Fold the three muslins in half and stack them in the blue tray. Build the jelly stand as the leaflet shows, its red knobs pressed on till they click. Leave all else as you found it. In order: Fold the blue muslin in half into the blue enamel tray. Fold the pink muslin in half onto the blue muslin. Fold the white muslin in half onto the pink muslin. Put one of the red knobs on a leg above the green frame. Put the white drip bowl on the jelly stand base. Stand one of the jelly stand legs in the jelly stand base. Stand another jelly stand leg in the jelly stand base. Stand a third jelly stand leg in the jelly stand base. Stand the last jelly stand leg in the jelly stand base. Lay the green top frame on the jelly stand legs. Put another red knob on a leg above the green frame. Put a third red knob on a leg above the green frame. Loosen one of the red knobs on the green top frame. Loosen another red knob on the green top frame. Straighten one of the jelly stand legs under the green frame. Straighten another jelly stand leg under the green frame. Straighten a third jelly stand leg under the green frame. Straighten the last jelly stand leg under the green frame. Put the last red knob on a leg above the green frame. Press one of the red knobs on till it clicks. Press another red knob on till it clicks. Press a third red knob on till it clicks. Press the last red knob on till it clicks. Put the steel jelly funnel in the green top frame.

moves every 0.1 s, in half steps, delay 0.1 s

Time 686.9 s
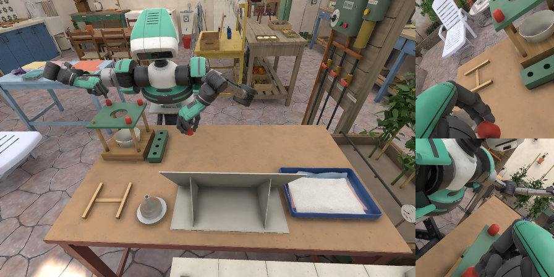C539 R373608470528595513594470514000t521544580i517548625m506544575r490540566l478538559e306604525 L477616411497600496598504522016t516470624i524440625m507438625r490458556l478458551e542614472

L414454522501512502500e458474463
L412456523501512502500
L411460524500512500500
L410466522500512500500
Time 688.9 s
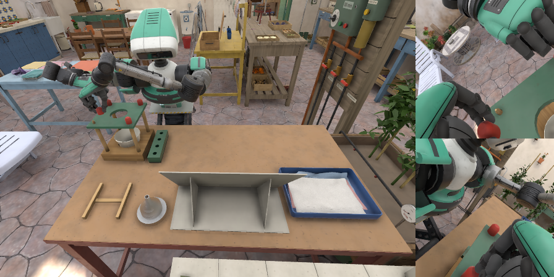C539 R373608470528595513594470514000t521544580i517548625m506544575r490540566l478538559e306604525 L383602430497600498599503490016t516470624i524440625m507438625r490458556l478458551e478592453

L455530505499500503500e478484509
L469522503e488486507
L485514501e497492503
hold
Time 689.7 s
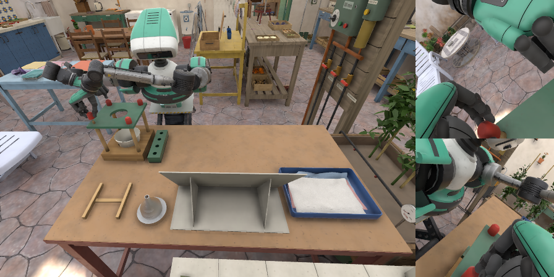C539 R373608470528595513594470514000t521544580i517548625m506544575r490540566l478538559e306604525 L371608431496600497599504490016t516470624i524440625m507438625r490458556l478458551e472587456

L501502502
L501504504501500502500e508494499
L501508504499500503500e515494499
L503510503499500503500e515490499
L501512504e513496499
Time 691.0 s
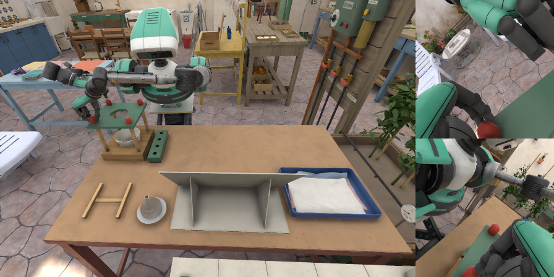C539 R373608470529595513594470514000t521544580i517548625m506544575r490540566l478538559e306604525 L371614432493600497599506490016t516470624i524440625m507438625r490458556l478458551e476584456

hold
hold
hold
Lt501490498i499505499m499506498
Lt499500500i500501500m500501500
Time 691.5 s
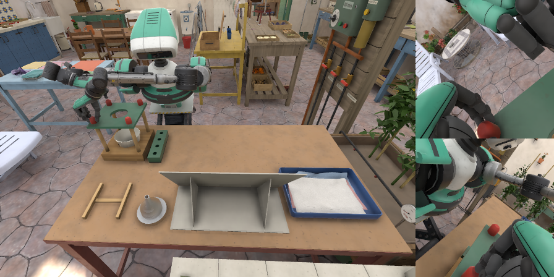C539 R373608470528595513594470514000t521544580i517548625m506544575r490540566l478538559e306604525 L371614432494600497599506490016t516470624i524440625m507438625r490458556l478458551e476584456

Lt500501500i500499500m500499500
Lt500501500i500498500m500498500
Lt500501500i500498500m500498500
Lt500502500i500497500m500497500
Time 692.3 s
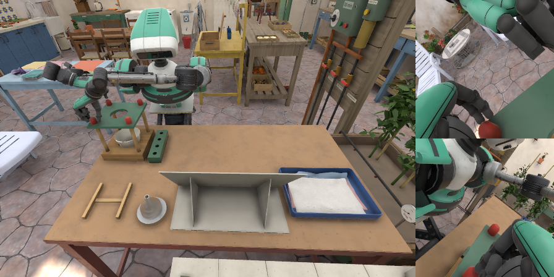C539 R373608470528595513594470514000t521544580i517548625m506544575r490540566l478538559e306604525 L372614432494600497599506490036t515479624i524428626m506428626r490458559l478459553e476584456

Lr500500504
Lr500500502l500500502
Lr500500502
Lr500500502
Ll500500502
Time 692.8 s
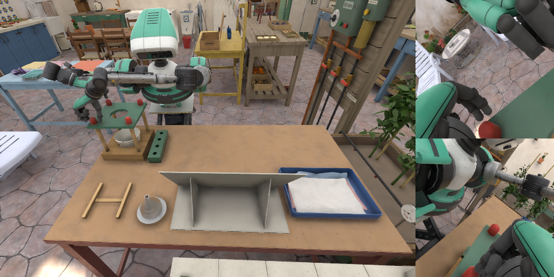C539 R373608470528595513594470514000t521544580i517548625m506544575r490540566l478538559e306604525 L372614432494600497599506490043t515482624i524424626m506424626r490460566l478460559e476584456

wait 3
L500484500
L500468500
L501450502500498500500e490470512
L503444497500492500500e492456518
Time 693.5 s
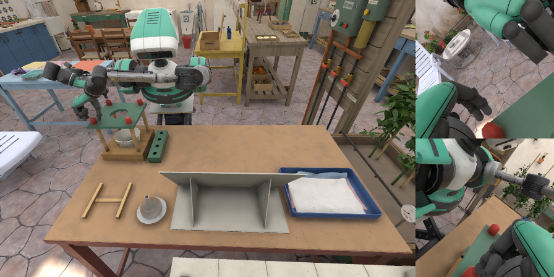C539 R373608470528595513594470514000t521544580i517548625m506544575r490540566l478538559e306604525 L372610431494600497599506490043t515482624i524424626m506424626r490460566l478460559e475581457

L520440473501482502500
L536446450501472502500
L552458435503466503500
L558472433501466504500
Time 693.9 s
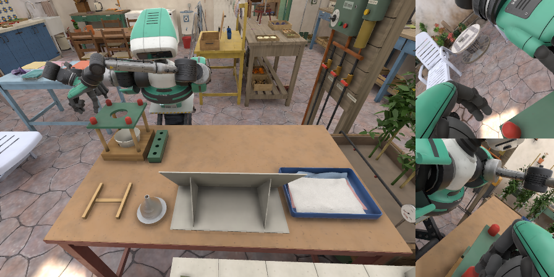C539 R373608470529595513594470514000t521544580i517548625m506544575r490540566l478538559e306604525 L376599425493600497600507504043t515482624i524424626m506424626r490460566l478460559e478575459

L559480437500466504500
L558486444497466503500
L556488446498464505500
L557490448498466505500
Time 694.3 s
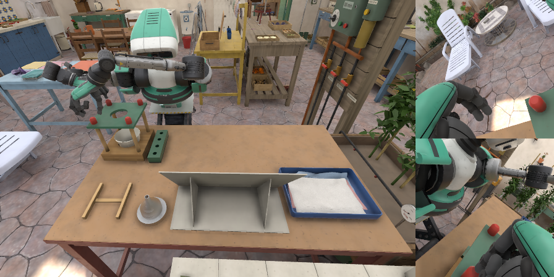C539 R373608470529595513594470514000t521544580i517548625m506544575r490540566l478538559e306604525 L387596412491599495596510528043t515482624i524424626m506424626r490460566l478460559e487573459

L559490447498466505500
L560492449497466503500
L560492451497466503500e537482513
L563492452497466503500
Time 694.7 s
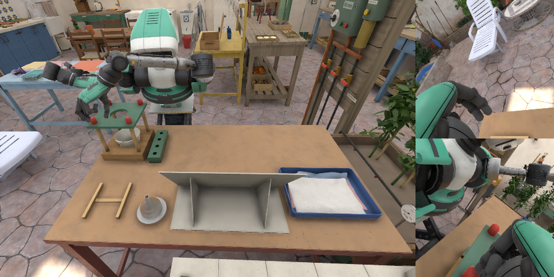C539 R373608470529595513594470514000t521544580i517548625m506544575r490540566l478538559e306604525 L399594401489599491586514550043t515482624i524424626m506424626r490460566l478460559e496571460

L565492451498466505500
L566494453498466505500
L566496455498466505500
L567496457497466503500e530484516
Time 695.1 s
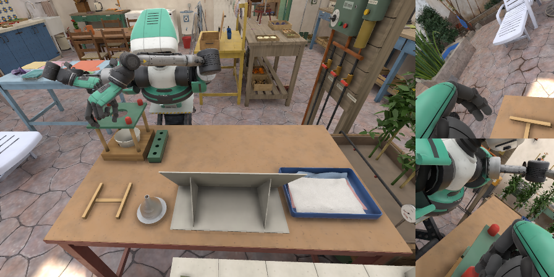C539 R373608470529595513594470514000t521544580i517548625m506544575r490540566l478538559e306604525 L412593391488598487571518569043t515482624i524424626m506424626r490460566l478460559e503569463

L563498463497468503500
L556498468497472503500
L545500476499480503500
L532498483499486503500
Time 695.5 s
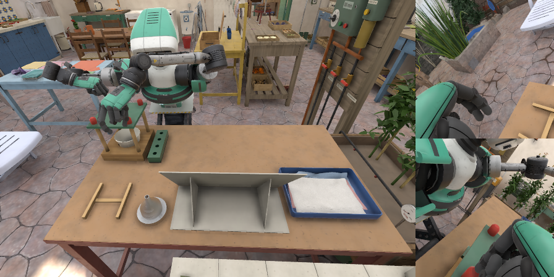C539 R373608470529595513594470514000t521544580i517548625m506544575r490540566l478538559e306604525 L424592383489598483554521582043t515482624i524424626m506424626r490460566l478460559e508567465

L516500492
hold
hold
hold
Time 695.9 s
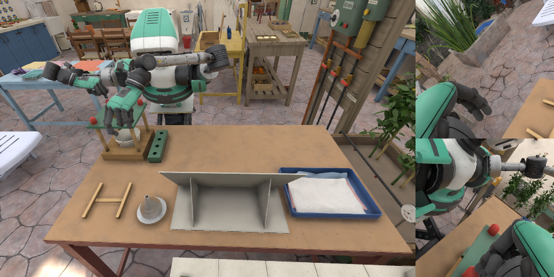C539 R373608470528595513594470514000t521544580i517548625m506544575r490540566l478538559e306604525 L427592382488598482550521584043t515482624i524424626m506424626r490460566l478460559e509567465

R500502500
R502504499
R502506499
R500508500
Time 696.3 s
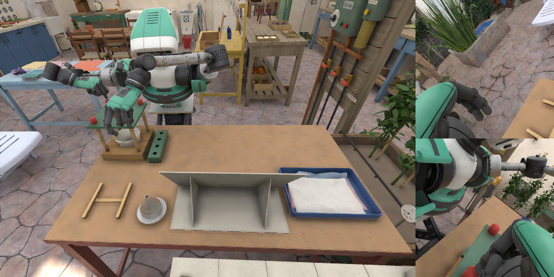C539 R373609469528595513594470514000t521544580i517548625m506544575r490540566l478538559e306604525 L427592382488598482550521584043t515482624i524424626m506424626r490460566l478460559e509567465

R500508500
R500506500
hold
hold
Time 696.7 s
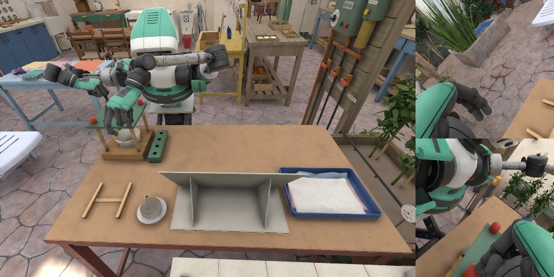C539 R373610469529595513594470514000t521544580i517548625m506544575r490540566l478538559e306604526 L427592382488598482550521584043t515482624i524424626m506424626r490460566l478460559e509567465

R500504500
R500506500
R500508500
R502510499
hold
R500512500i499500500
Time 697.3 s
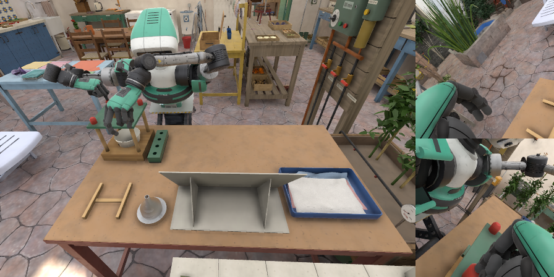C539 R373610469529595513594469514000t521544580i517548625m506544575r490540566l478538559e306604526 L427592382488598482550521584043t515482624i524424626m506424626r490460566l478460559e509567465

hold
hold
hold
R499512498
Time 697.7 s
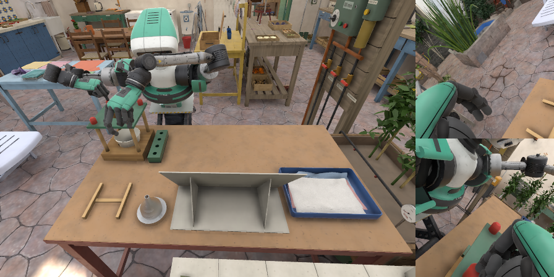C539 R373610469529595513594469514000t521544580i517549625m506544575r490540566l478538559e306604526 L427592382488598482550521584043t515482624i524424626m506424626r490460566l478460559e509567465

R499514498i500498499
R500516500
R500518500i500497499
Ri499500500
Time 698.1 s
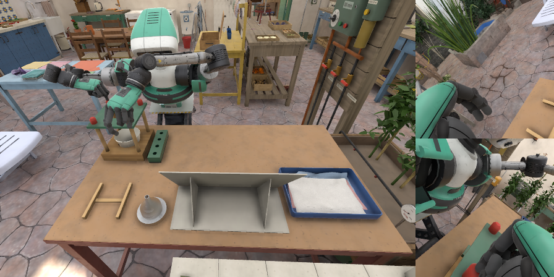C539 R373610469529595513594469514000t521544580i517549625m506544575r490540566l478538559e306604526 L427592382488598482550522584043t515482624i524424626m506424626r490460566l478460559e509567465

Ri500499500
Ri500498499
Ri500497499
Ri500498499
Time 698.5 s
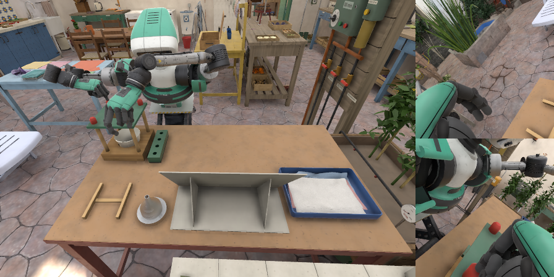C539 R373610469529595513594469514000t521544580i517548624m506544575r490540566l478538559e306604526 L427592382488598482550521584043t515482624i524424626m506424626r490460566l478460559e509567465

Ri500499500
hold
R499518498
R499520498
hold
R499522498
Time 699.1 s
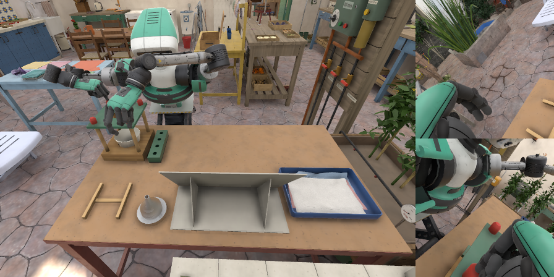C539 R373610469530595513594469514000t521544580i517548625m506544575r490540566l478538559e306604526 L427592382488598482550522584043t515482624i524424626m506424626r490460566l478460559e509567465

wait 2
R500512500
R500502500
R501484502
R503468501
R518464502
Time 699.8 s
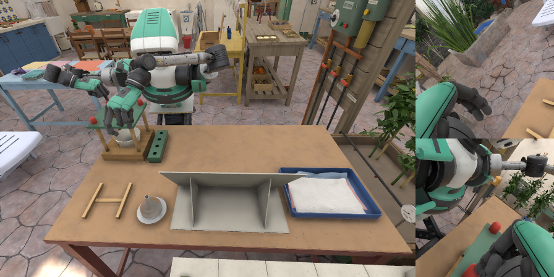C539 R373609469529595513594470514000t521544580i517547624m506544575r490540566l478538559e306604526 L427592382488598482550521584043t515482624i524424626m506424626r490460566l478460559e509567465

R534474500i500501500
R558484499
R572490498
R580494497i500502501
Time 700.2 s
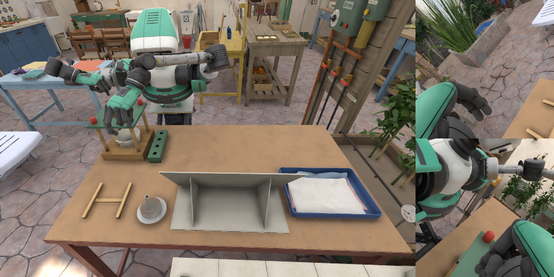C539 R381603469528595513594470514000t521544580i518546624m506544575r490540566l478538559e307603518 L427592382488598482550521584043t515482624i524424626m506424626r490460566l478460559e509567465

R580496497i500502501
R581500499e510484453 Le501500502
R583504498
R582508496
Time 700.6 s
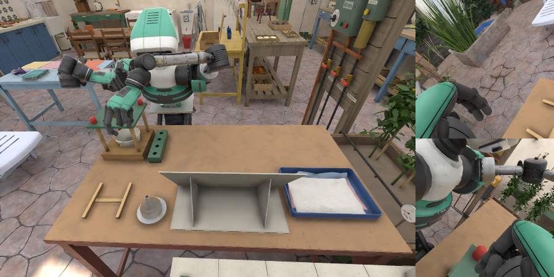C539 R395603469528595514594470514000t521544580i518547624m506544575r490540566l478538559e308601510 L427592382488598482550521584043t515482624i524424626m506424626r490460566l478460559e509566465

R577510498
R559512499
R539514500
R517516500
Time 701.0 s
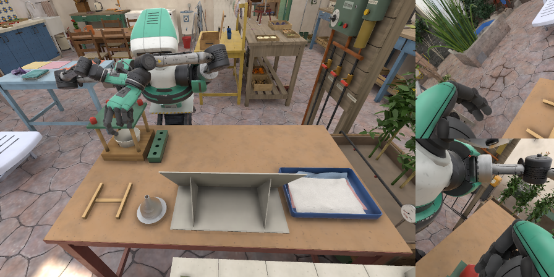C539 R411605469528595514594470514000t521544580i518547624m506544575r490540566l478538559e312598499 L427592382488598482550521584043t515482624i524424626m506424626r490460566l478460559e509566465

R504516500
R500512500
hold
hold
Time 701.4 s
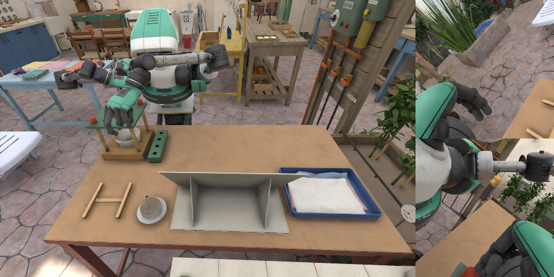C539 R413608469529595514594470514000t521544580i518547624m506544575r490540566l478538559e311599499 L427592382488598482550521584043t515482624i524424626m506424626r490460566l478460559e509566465

hold
R500502500
R500506500
R500508500
R500508500
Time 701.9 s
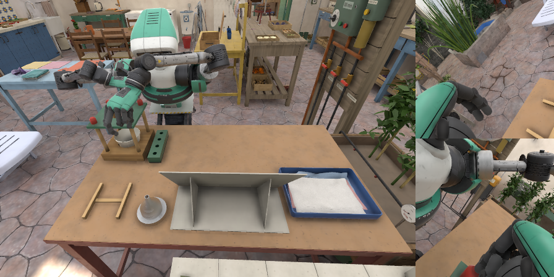C539 R413609468529595513594469514000t521544580i518547624m506544575r490540566l478538559e311599499 L427592382488598482550521584043t515482624i524424626m506424626r490460566l478460559e509567465

R500508500
R500508500
R500508500
R500510500i499500500
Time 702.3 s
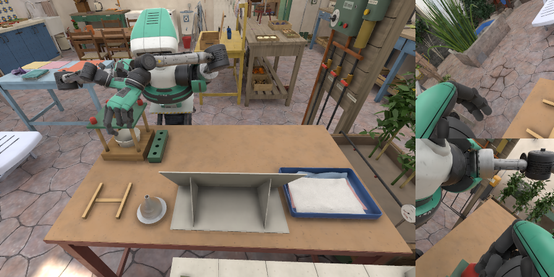C539 R413610468529595513594469514000t521544580i518548625m506544575r490540566l478538559e311599499 L427592382488598482550521584043t515482624i524424626m506424626r490460566l478460559e509566465

R502510499i499500500
hold
R500508500
hold
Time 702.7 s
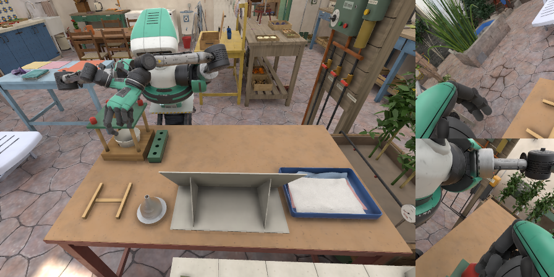C539 R413610468529595513594469514000t521544580i517548625m506544575r490540566l478538559e311599499 L427592382488598482550521584043t515482624i524424626m506424626r490460566l478460559e509567465

hold
R501510502
R501512502
R502514499
R502516499
hold
R500518500
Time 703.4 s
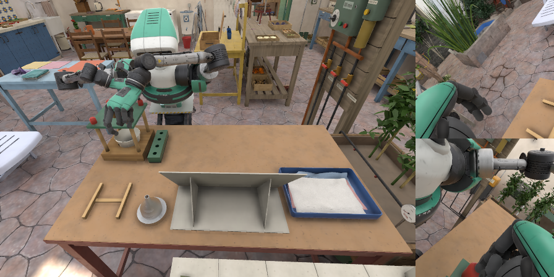C539 R413610468530595513594469514000t521544580i517548625m506544575r490540566l478538559e311600500 L427592382488598482550521584043t515482624i524424626m506424626r490460566l478460559e509566465

R500520500
R500522500i500499499
Ri500498499
hold
Ri501495499
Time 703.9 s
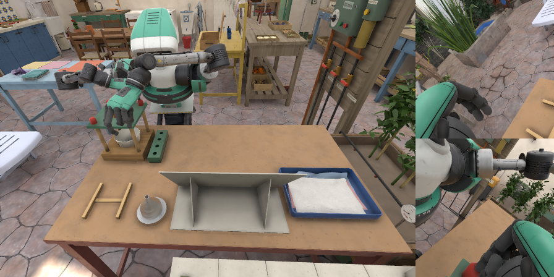C539 R413610468530594513594468513000t521544580i517550625m506544575r490540566l478538559e311600500 L427592382488598482550522584043t515482624i524424626m506424626r490460566l478460559e509567465

hold
Ri501494498
R500518500i500496499
R501508502
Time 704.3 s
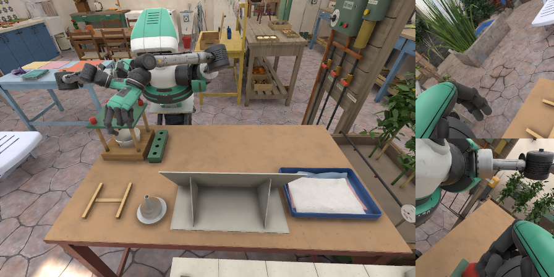C539 R413610468530594513594468513000t521544580i517549625m506544575r490540566l478538559e311600500 L427592382488598482550521584043t515482624i524424626m506424626r490460566l478460559e509567465

R501494504
R503474501
R502464493e506482487
R500470477i500501500
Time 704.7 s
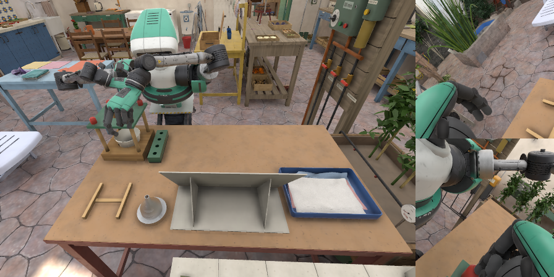C539 R413607468529595513594469514000t521544580i518545624m506544575r490540566l478538559e312598498 L427592382488598482550521584043t515482624i524424626m506424626r490460566l478460559e509567465

R498480456
R498488434
R498492422
R498498417e526490456
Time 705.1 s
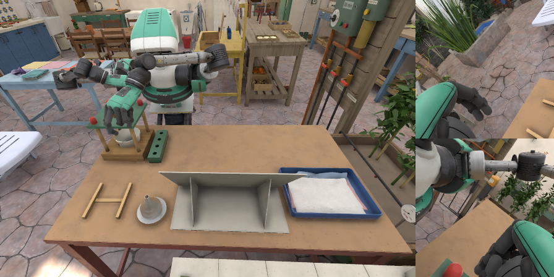C539 R413603458529595513594469514000t521544580i518545623m506544575r490540566l478538559e315597491 L427592382488598482550521584043t515482624i524424626m506424626r490460566l478460559e509566465

R497500420
R497502420
R497506420
R497510420
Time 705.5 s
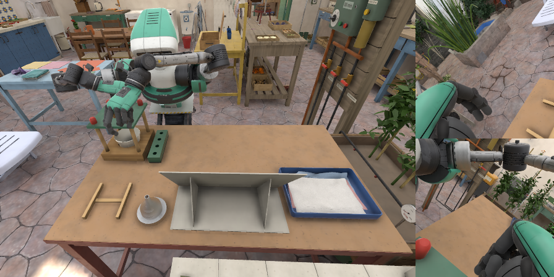C539 R412603442529595514594469514000t521544580i518545623m506544575r490540566l478538559e321596482 L427592382488598482550521584043t515482624i524424626m506424626r490460566l478460559e509566465

R498512432
R498514451e518496480
R498514473e508496493
R500514489e500502500
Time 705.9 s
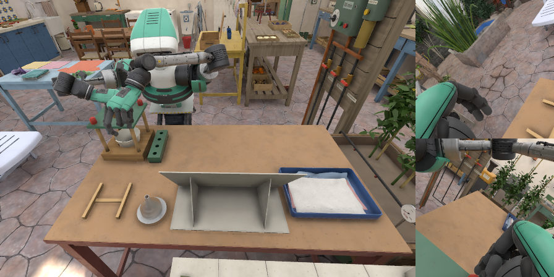C539 R411606429529595514594469514000t521543580i518545623m506544575r490540566l478538559e326595476 L427592382488598482550521584043t515482624i524424626m506424626r490460566l478460559e509566465

R502514499
hold
hold
hold
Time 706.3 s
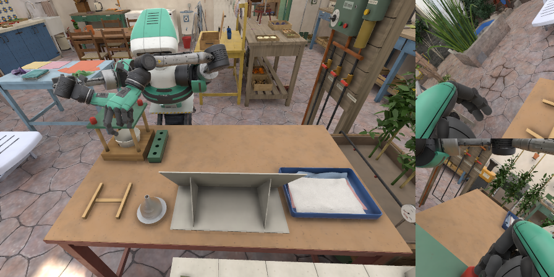C539 R412608428529595513594469514000t521543580i518545623m506544575r490540566l478538559e326596476 L427592382488598482550521584043t515482624i524424626m506424626r490460566l478460559e509567465

hold
R503500501
R504502500
R504504500
R503504501
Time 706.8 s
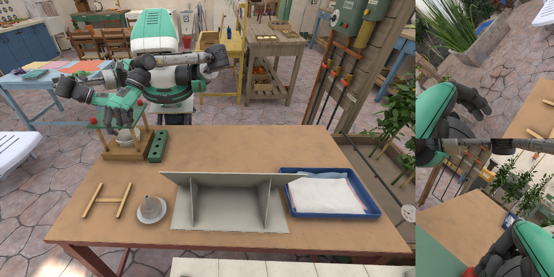C539 R412608428529595513594469514000t521543580i518545623m506544575r490540566l478538559e326596476 L427592382488598482550521584043t515482624i524424626m506424626r490460566l478460559e509567465

hold
hold
hold
R500502500
R500506500
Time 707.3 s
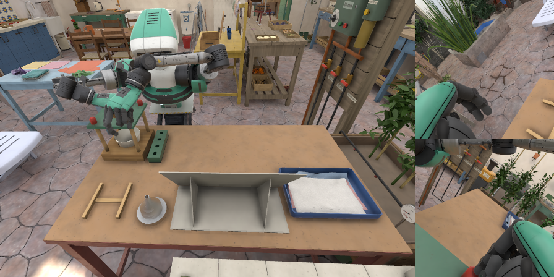C539 R412609428529595513594469514000t521543580i518545623m506544575r490540566l478538559e326597476 L427592382488598482550521584043t515482624i524424626m506424626r490460566l478460559e509567465

R498506501
R498506501
R500506500
R500508500
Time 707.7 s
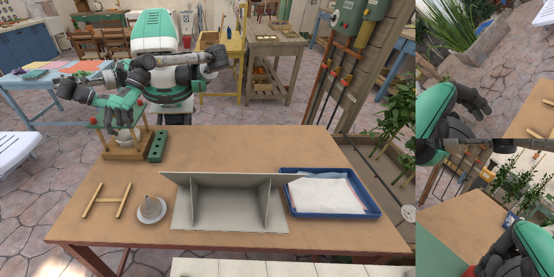C539 R412609428529595513594469514000t521543580i518545623m506544575r490540566l478538559e325597476 L427592382488598482550521584043t515482624i524424626m506424626r490460566l478460559e509567465

R500510500
R499512498i499502501
Ri499503501
Ri499504501
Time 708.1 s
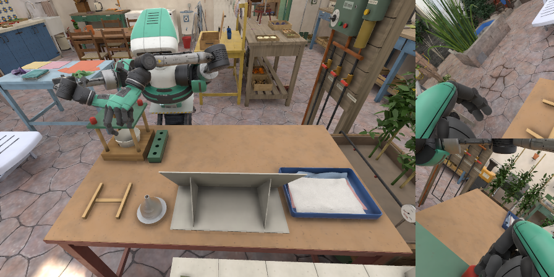C539 R412610428529595513594469514000t521544580i517546624m506544575r490540566l478538559e325597476 L427592382488598482550521584043t515482624i524424626m506424626r490460566l478460559e509567465

Ri499505501
hold
Ri499504501
R500512500
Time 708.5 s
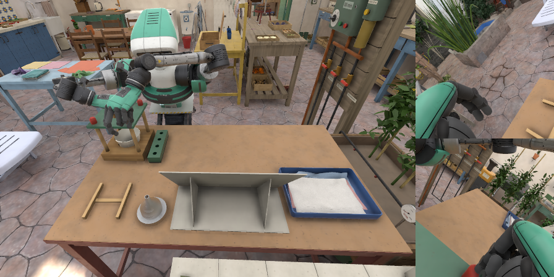C539 R412610428529595513594469514000t521544580i517547624m506544575r490540566l478538559e325597476 L427592382488598482550521584043t515482624i524424626m506424626r490460566l478460559e509567465

R500514500i499504501
R500516500
R501518497i499505501
R501518497
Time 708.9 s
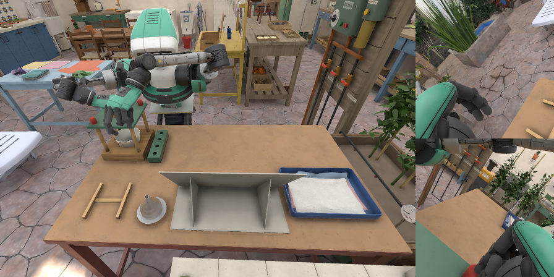C539 R412610428530595513594469514000t521544580i517547624m506544575r490540566l478538559e325597477 L427592382488598482550521584043t515482624i524424626m506424626r490460566l478460559e509567465

R501520497
R501522497i499505501
R499524498
hold
Ri499505501
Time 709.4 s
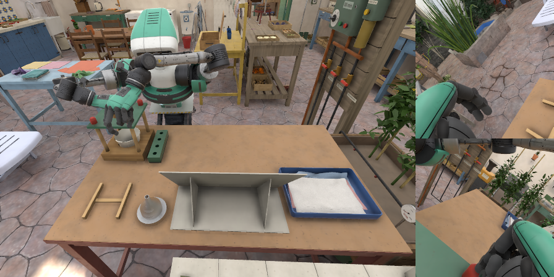C539 R412610428530594513594468514000t521544580i517548625m506544575r490540566l478538559e325598477 L427592382488598482550522584043t515482624i524424626m506424626r490460566l478460559e509567465

R501524497i499505501
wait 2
R501526497i499505501
Ri499506501
R501528497i499506501
Ri499507501
hold
Ri499507501
Ri499507501
Ri499507501
Ri499507501
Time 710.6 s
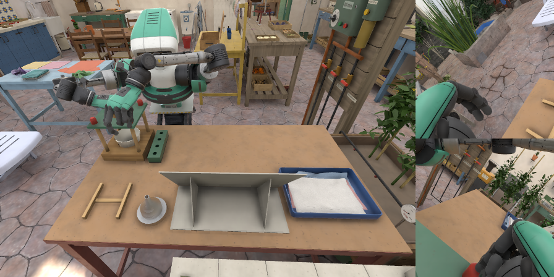C539 R412610428530594513594468514000t521544580i517550625m506544575r490540566l478538559e325598477 L427592382488598482550522584043t515482624i524424626m506424626r490460566l478460559e509567465

Ri499507501
R503524497i499508501
R502516499
R504502499
R504484500
R498470501
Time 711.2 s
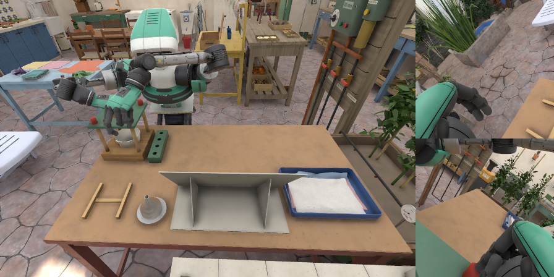C539 R412609428529595513594469514000t521544580i517552626m506544575r490540566l478538559e326597476 L427592382488598482550521584043t515482624i524424626m506424626r490460566l478460559e509567465

R488468502i499502500
R469476503i500497499e492488512
R451484502i501496499
R434490502
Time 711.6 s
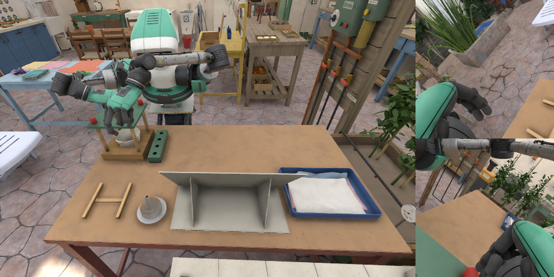C539 R407604429529595513594470514000t521544580i517548624m506544575r490540566l478538559e324595478 L427592382488598482550521584043t515482624i524424626m506424626r490460566l478460559e509567465

R426494503
R424496503
R428498502
R431502503e482498526
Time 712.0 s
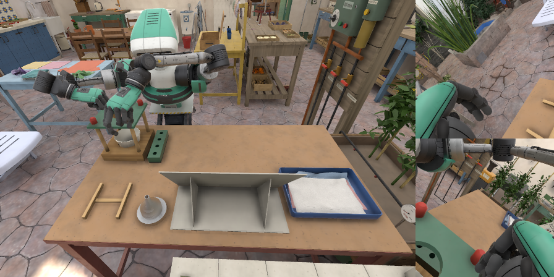C539 R392603429529595513594469514000t521544580i517548625m506544575r490540566l478538559e320597484 L427592382488598482550521584043t515482624i524424626m506424626r490460566l478460559e509567465

R428504502
R426504503
R429510504
R443512503
